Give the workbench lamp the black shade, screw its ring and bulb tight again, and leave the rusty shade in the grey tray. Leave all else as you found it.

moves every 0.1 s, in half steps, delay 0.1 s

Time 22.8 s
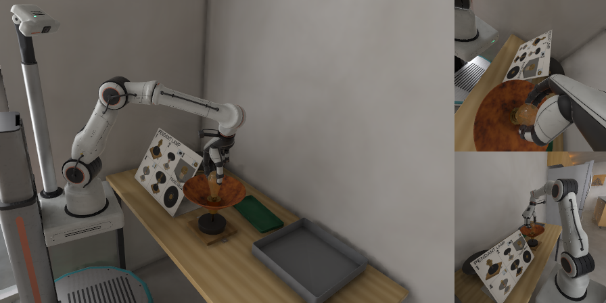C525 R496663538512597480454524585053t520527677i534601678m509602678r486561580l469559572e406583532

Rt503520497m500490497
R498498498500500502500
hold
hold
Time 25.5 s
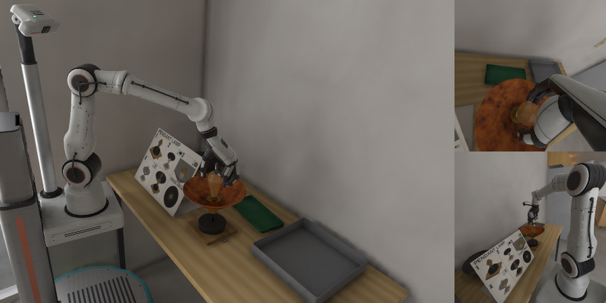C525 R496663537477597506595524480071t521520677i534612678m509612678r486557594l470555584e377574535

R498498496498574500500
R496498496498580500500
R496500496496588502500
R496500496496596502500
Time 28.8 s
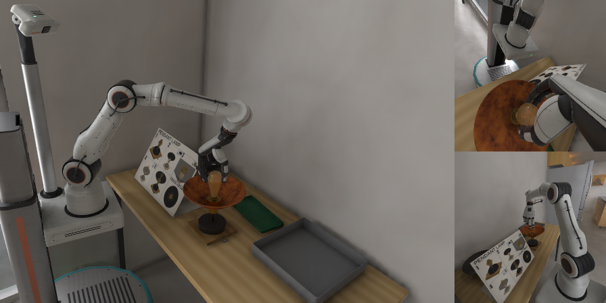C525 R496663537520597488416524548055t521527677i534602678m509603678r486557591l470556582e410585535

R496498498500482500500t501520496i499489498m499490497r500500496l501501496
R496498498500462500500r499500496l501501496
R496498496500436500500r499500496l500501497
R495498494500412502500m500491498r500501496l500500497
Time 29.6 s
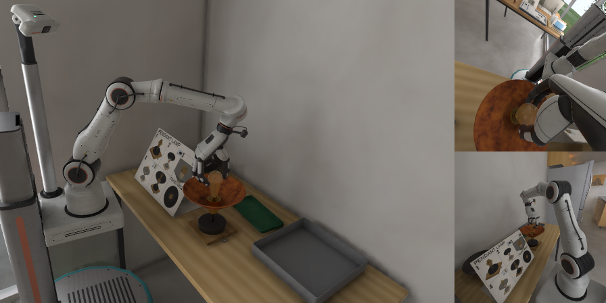C525 R496663537521597513416524451054t522527676i534602678m509602678r486558582l469558574e405583539

R502498496498400500500r500502498l500501498
R502496498498398500500
R502496500498400500500
R502498500500400498500t499520496r499502499
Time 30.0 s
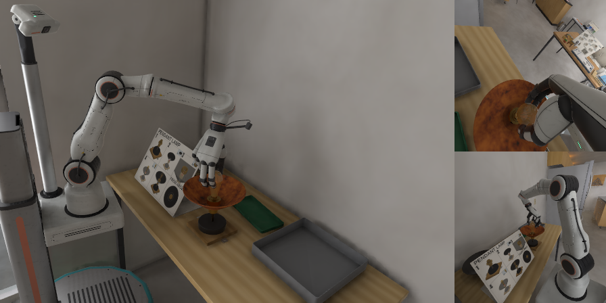C525 R496663536505597523474524406054t523527677i534602678m509602678r486560580l469559572e395578540

R500498502500400498500
R500498502500400498500
R500498504500398498500
R498498504502400498500
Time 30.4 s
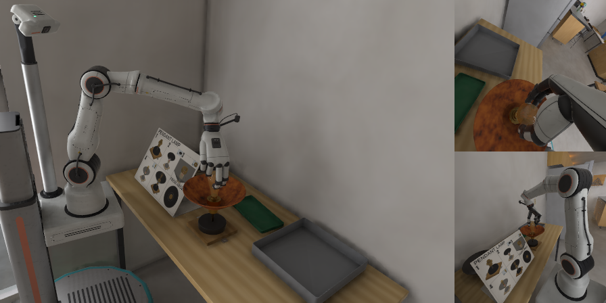C525 R497663537487597520546524415054t523527676i534602678m509603678r485561579l469559572e384575538

R498498504502408498500
R496498504502418498500
R496498504504422498500
R494498503504426498500
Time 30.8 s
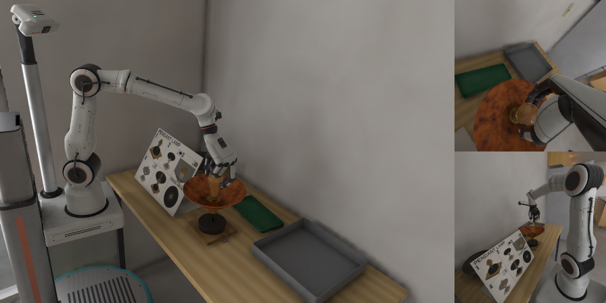C525 R497663537478597508589524461054t522528676i534602678m509603678r485561579l469559572e378574536

R494498503504430498500
R494498503502432500500
R494498503502430500500
R494498503504432500500
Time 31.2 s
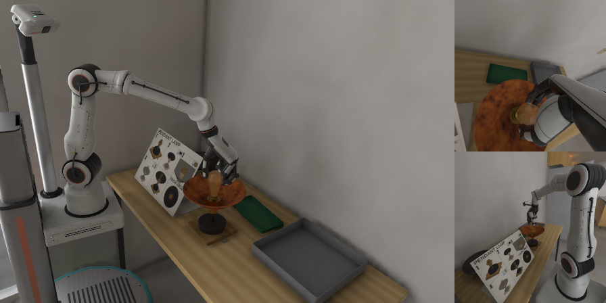C525 R497662537477597495596523513054t521528676i534603678m509603678r485561579l469559572e378574535

R494498503504432502500
R494498503502430502500
R494498503502430502500
R492498501502426502500
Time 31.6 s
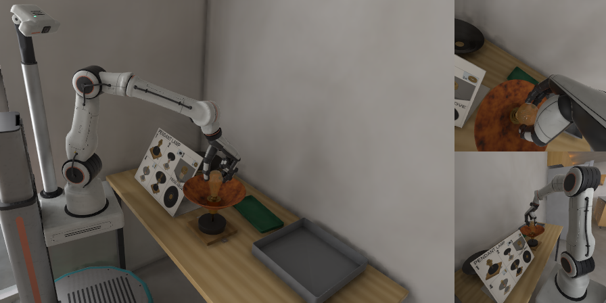C525 R496662538483597485577523560054t521528676i534602678m509603678r485561579l469559572e384575533

R492498501502422502500
R492498501500420504500
R492498501500418504500
R492498499500414504500
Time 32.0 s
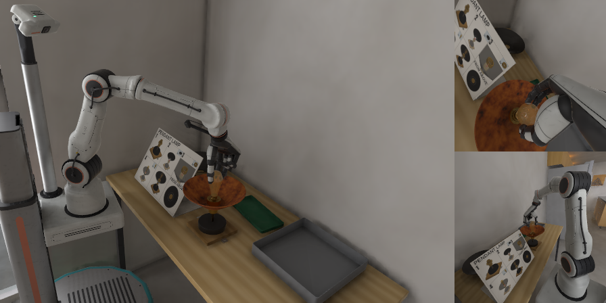C525 R496662538495597477528524593054t520528676i534602678m509603678r485561579l469559572e394578532

R492498499500412504500
R494498499500412504500
R494498499500422504500
R494498499498440504500
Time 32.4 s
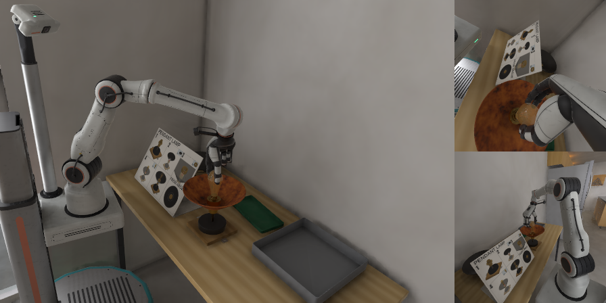C525 R496662537510597479466523591054t520528676i534602678m509603678r485561579l469559572e403582532

R496498500498464504500
R498498500
R498498500498498502500
hold
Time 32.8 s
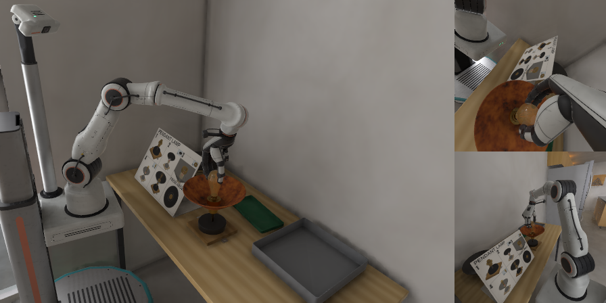C525 R496662537512597480451523584054t520527676i534602678m509603678r485561579l469559572e406583532

Rt502518497
Rt501509499i499495499m500495499
Rt499500500i500501500m500500501
Rt500499500m500501500
R498498500500498500500t500499500i500502500m500502500
R498498500500512500500t500499500i500502500m500502500
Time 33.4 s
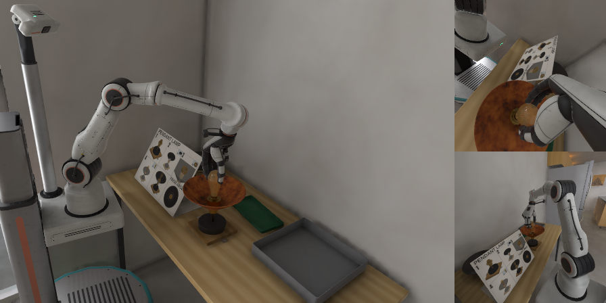C525 R496662538512597480450523584058t521525676i534603678m509605678r485561579l469559572e407583533

R500498500500536500500t500497500i500503500m500503500
R500498500500560500500t500494500i500508500m500507500r500500504l500499502
R502498500500580498500t501496500r500499506l501497508
R502498500500590498500t501499500r501495507l501498506
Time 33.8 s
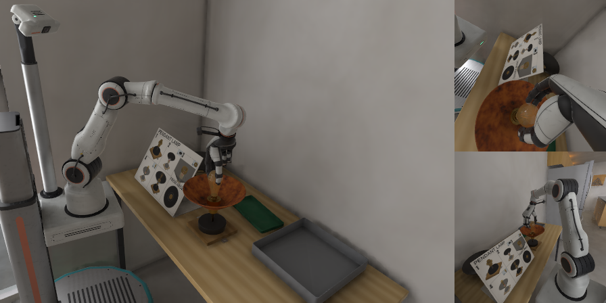C525 R496662537501597476488524596069t521520676i534611678m509611678r485561583l469558575e402581532

R502498500502592496500r500497508l502497505
R502498498502588496500r500501505l501498504
R502496498500584496500r500501505
R502496498500582496500r500500503l500500503
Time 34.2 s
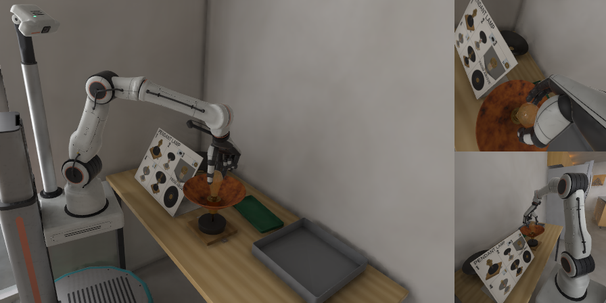C525 R496662537486597480551525582070t521521676i534612678m509612678r486559591l470555582e391577532

R502498496500578496500
R500498496500574496500r500499501l500501502
R500498496498572496500r500499501
R500498496498570496500
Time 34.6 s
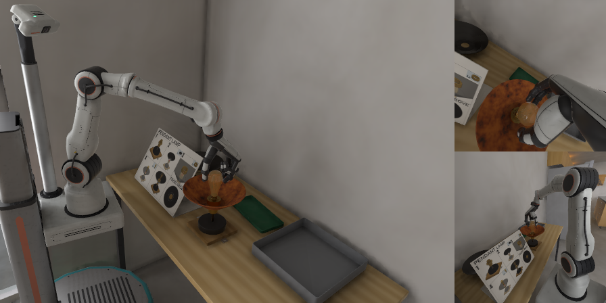C525 R496662537477597491588524541070t521521676i534612678m509612678r486557594l469555584e382575534

R500498496498570496500
R498498496498568498500
R498498496498568498500
R500500496498570498500
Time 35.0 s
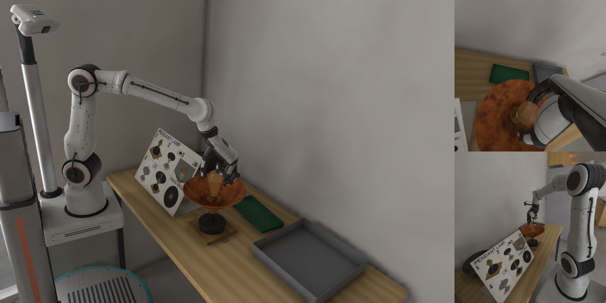C525 R496662537476597503597524491070t521521676i534612678m509612678r486557594l469555584e377574535

R500498496498572500500
R498498496498568500500
R496498496496558500500
R496498498494548501500
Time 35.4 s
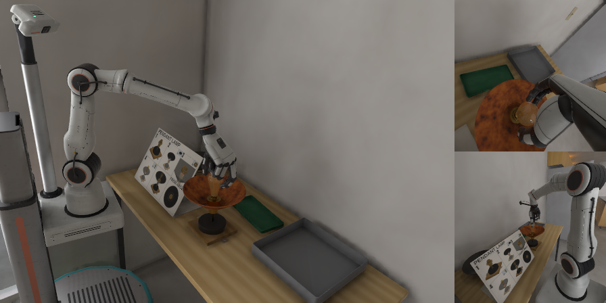C525 R496662537481597514583524449070t521521676i534612678m509612678r486557594l469555584e377574536

R500500502485530506500
R502500504477516511500
R503502508473512513500
R501500508473512513500
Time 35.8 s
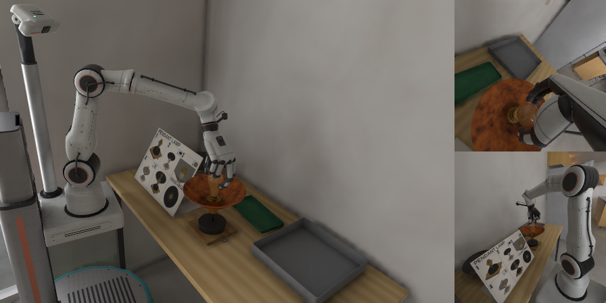C525 R496662537478597504568518429070t521521676i534612678m509612678r486557594l469555584e384575538

R503500506473510513500
R503500506474510515500
R503502506474512517500
R502504504476512517500
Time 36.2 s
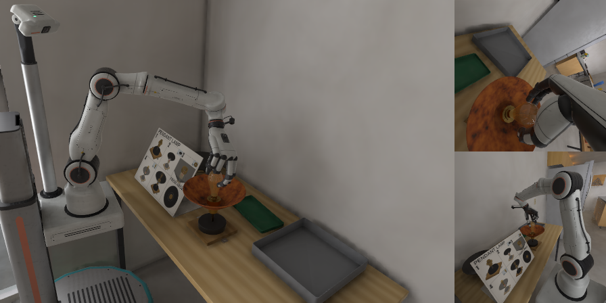C525 R496662537470595490560511421070t521521676i534612678m509612678r486557594l469555584e392577542

R502504504476512517500
R502502504476512519500
R504504504478510521500
R504504504480510518500
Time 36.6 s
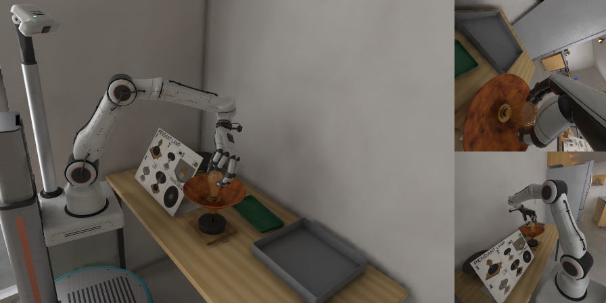C525 R497662537455586476551502414070t521521676i534612678m509612678r486557594l469555584e408585549

R500502502487506512500
hold
hold
R498500498
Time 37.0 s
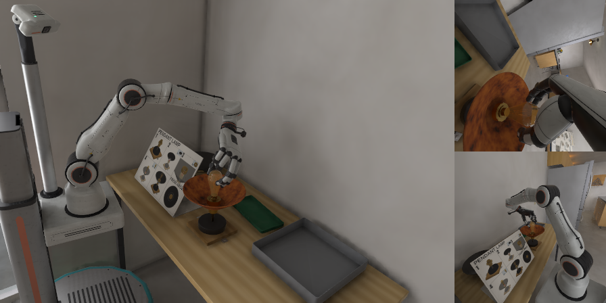C525 R497662538451583472549500413070t521521676i534612678m509612678r486557594l469555584e412588551

hold
Rt500501500i500499500m500499499
Rt500505500i500495500m500494499
Rm500495500
Rt500505500i500495500m500496500
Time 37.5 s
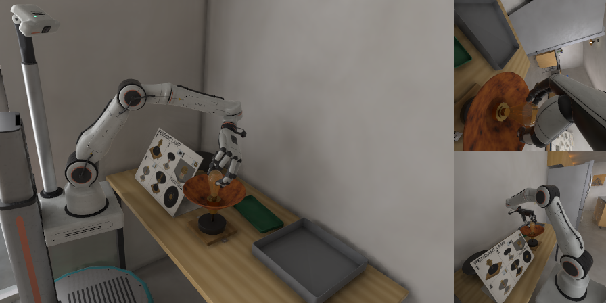C525 R497663538450582472549500413067t521522676i534610678m509610678r486557594l469555584e412588551

Rt500504500i500495500m500496500
Rt500504500i500495500m500495500
Rt500504500i500499500m500495500
Ri499498499m500499499r500500499
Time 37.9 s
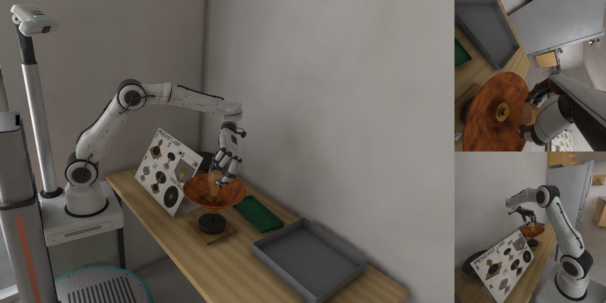C525 R497662538450582472549500413056t522527677i534605678m509604678r486557594l469555584e412588551

Rt500511498i499494499m500496498r500501496l501501497
Rt501518497i499491499m500493498r500500496l501501496
Ri499490499m500492498r500500496
R498498500500496500500t501518497i499489498m500490498r500500496l501501496
R496498500500488500500r500500496
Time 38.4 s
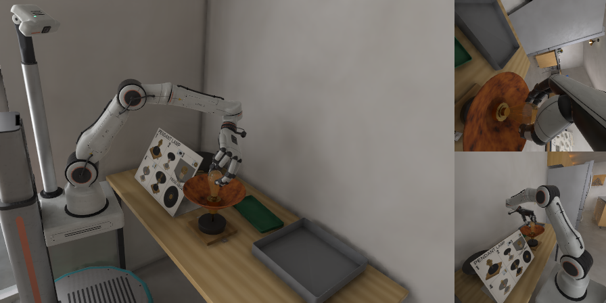C525 R497663538451582472550500413053t521529677i534603678m509604678r486557588l470557580e412588551

R496498502500478500500r500501496l501501497
R494498505500468500500t501519496r500501496l500501497
R493498505500462500500
R493498505502462498500r499501496l500501497
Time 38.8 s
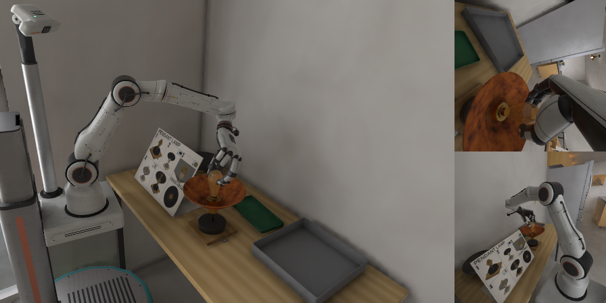C525 R497663538457582461567500426053t522529676i534603678m509604678r486558584l470558576e404583550

R493498505502462498500
R493498505502462498500r499501497l500501497
R492498503502462498500
R492498503502464500500r500502499
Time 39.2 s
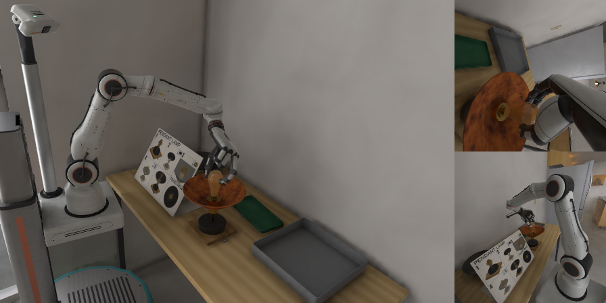C525 R497663538470582451585500448053t522529676i534603678m509604678r486559580l469559573e393578546

R492498503500464500500
R492498503502462498500
R490498503502462498500
R490498501502464500500
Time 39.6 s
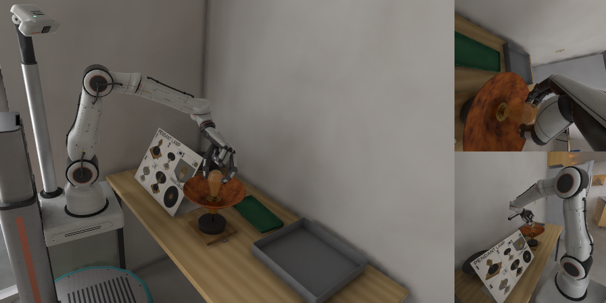C525 R496662538485582444597500474053t521529676i534603678m509604678r486560580l469559572e381575542

R492498501502464500500
R490498501502462500500
R490498501502462500500
R490498501502462500500
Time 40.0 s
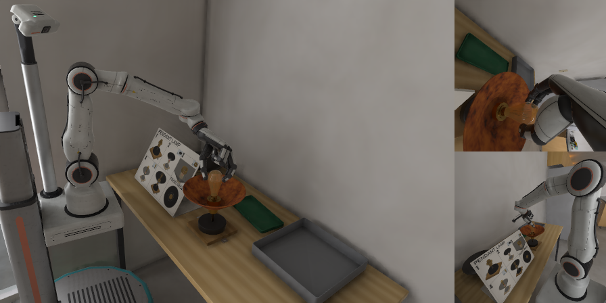C525 R496662538501582442600500502053t521529676i534604678m509604678r486560580l469559572e370573537

R490498499502462500500
R490498499502462502500
R490498499502464502500
R490500499502464502500
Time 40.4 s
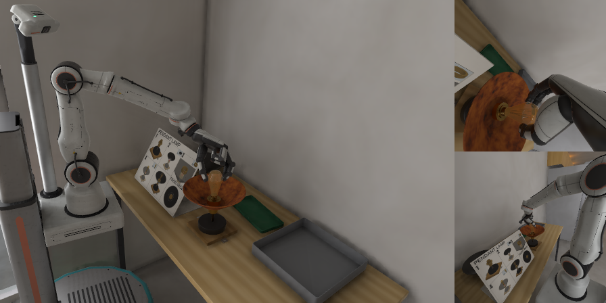C525 R496662538517582445595500530053t521529676i534604678m509604678r486560580l469559572e360573534

R490500499502464502500
R490500499502468502500
R490500499502470502500
R492500499502474502500
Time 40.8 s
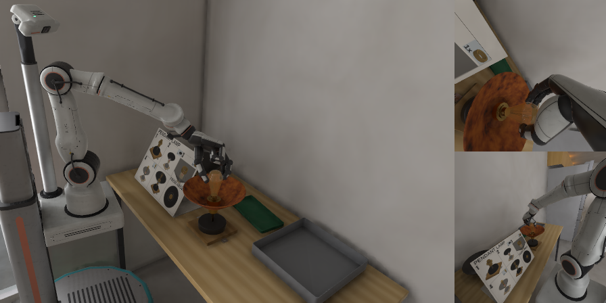C525 R495662538530582451585500553053t521530676i534604678m509604678r486560580l469559572e353573534

R492500499502478502500
R492500499500480502500
R496500496500478502500
R498502496502478502500
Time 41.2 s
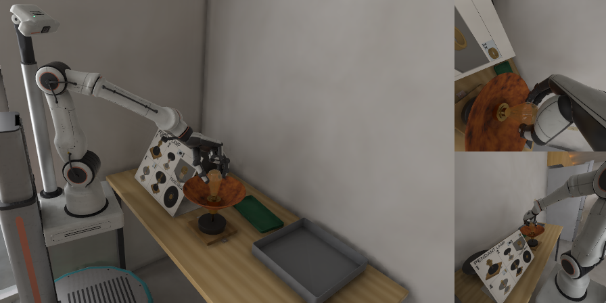C525 R495662538538582457575500567053t522529676i534604678m509604678r486560580l469559572e351574534

R498502496502480502500
R496502496500480502500
R496502496500476502500
R498502496500472502500
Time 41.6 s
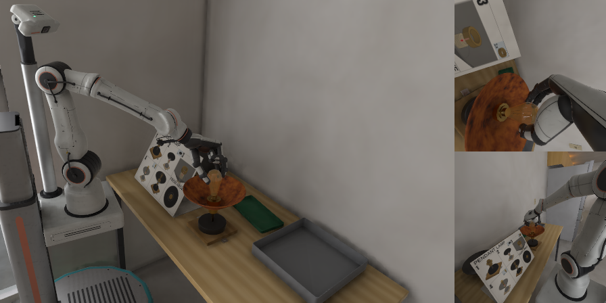C525 R494662538545582464562500578053t522529676i534603678m509604678r486560580l469559572e351574536

R497502494500474502500
R497500494502478502500
R500498496502486502500
R500494498
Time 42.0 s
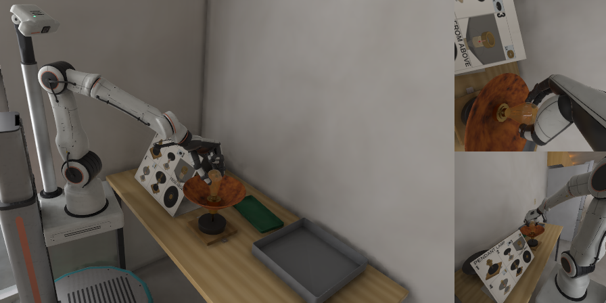C525 R495662538550582472549500587053t521529676i534603678m509604678r486560580l469559572e353573537

R500492500
hold
hold
R498500500
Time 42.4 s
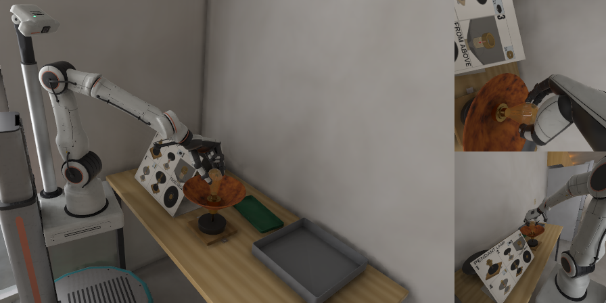C525 R495661538549583473549500587053t521529676i534603678m509604678r486560580l469559572e353573537

hold
R498492500
R500480500
R506470499
R514466500500502502500
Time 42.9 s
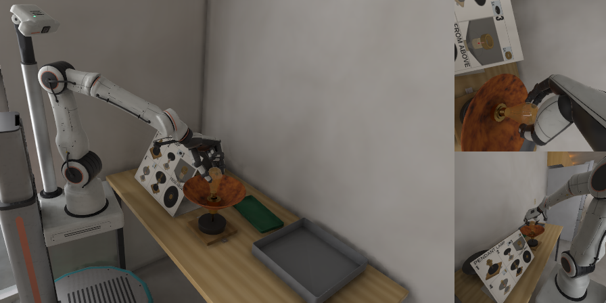C525 R495657538549582473549500587053t521529676i534603678m509604678r486560580l469559572e353574537

R532460498503510506500
R552452494507518511500
R561452489510524513500
R559458485512528515500
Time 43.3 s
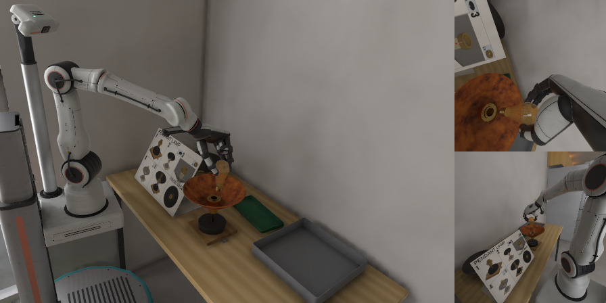C525 R503649537542586471557500582053t521529676i534603678m509604678r486560580l469559572e358573536

R552462482514530515500
R548468476513530513500
R545470473513530513500
R545472471515530512500
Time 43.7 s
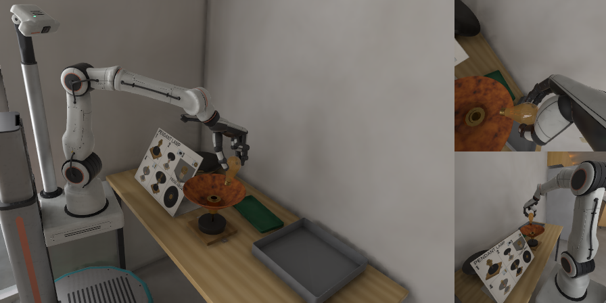C525 R515642532522594474576501565053t521529676i534603678m509604678r486560580l469559572e376574534

R543476467515530510500
R540480461517530508500
R536486460517528508500
R533490456517528508500
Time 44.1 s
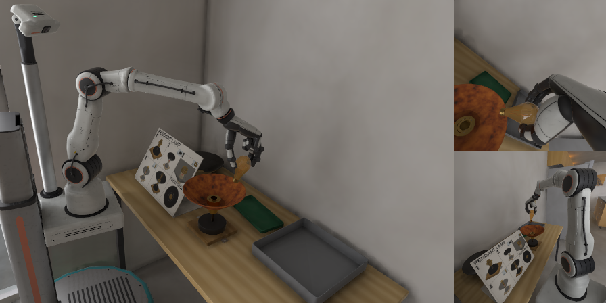C525 R523638524508598484588500547053t521529676i534603678m509604678r486560580l469559572e389576531

R531494452517530506500
R525498451519530506500
R520504447519530504500
R516510446519530504500
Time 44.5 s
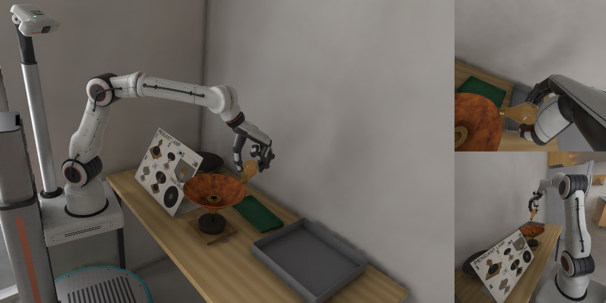C525 R529638514500600497597501526053t521529676i534603678m509604678r486560580l469559572e398580527

R510516447518530502500
R504522447520530500500
R500528448520530500500
R496532448520530500500
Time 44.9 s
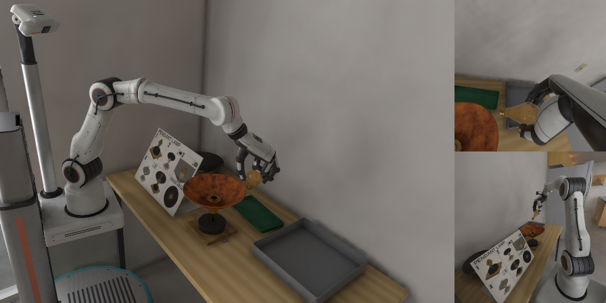C525 R531643503499599514600500503053t521529676i534603678m509604678r486560580l469559572e401581523

R493538453520530498500
R487542453520530498500t502518496m499490497r499501499
R483544456518528496500
R481548456517530494500
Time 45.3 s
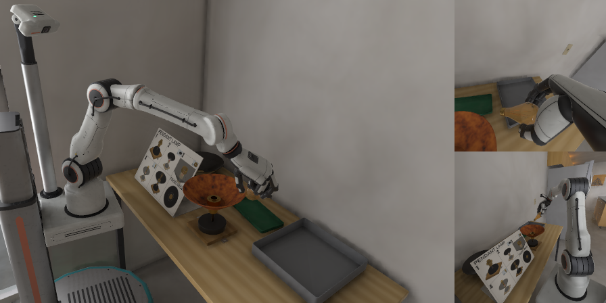C525 R530651495504596527599501483053t522529676i534603678m509604678r485561579l469560572e400581520

R479552458519530494500
R477556460519530494500
R476558464517530492500
R474560469517530490500
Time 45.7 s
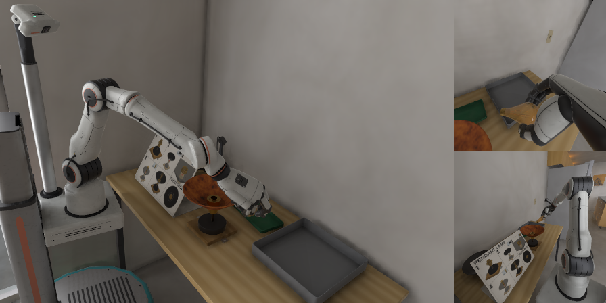C525 R526664485518590540591500459053t522529676i534603678m508603677r485561579l469560572e396580518

R473562471517530490500
R471566473517530490500
R473566477517530488500
R474562481513526488500
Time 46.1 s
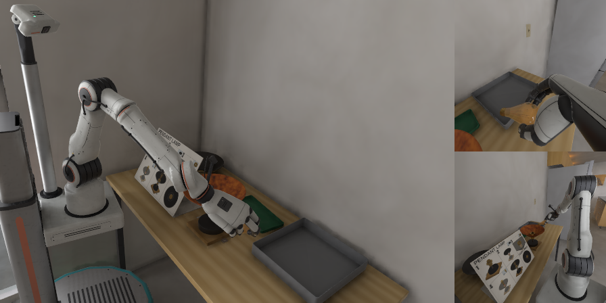C525 R521678479535581546580500440053t522529676i534603678m508603677r485561579l469560572e394580516

R476562485511524489500
R478562486511522491500
R477566489509520491500
R479568488507518491500
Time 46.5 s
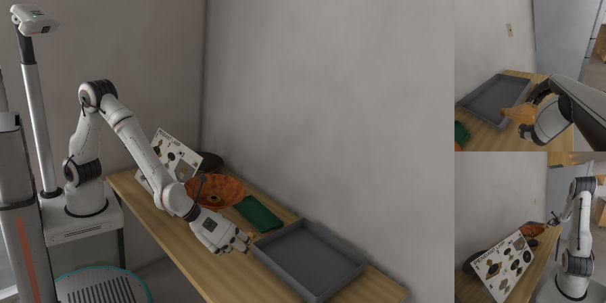C525 R517692475548575546569500427053t522529676i534603678m508603677r485561579l469560572e396581513

R481574490505516493500
R483576492505512493500
R488564497
R494546499
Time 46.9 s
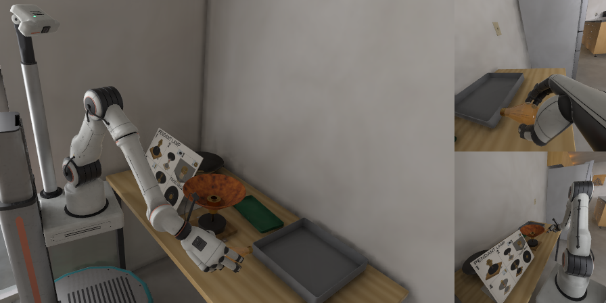C525 R514708473555571545563500422053t522529676i534603678m508603677r485561579l469560572e403586507

R498524502500502500500
hold
hold
hold
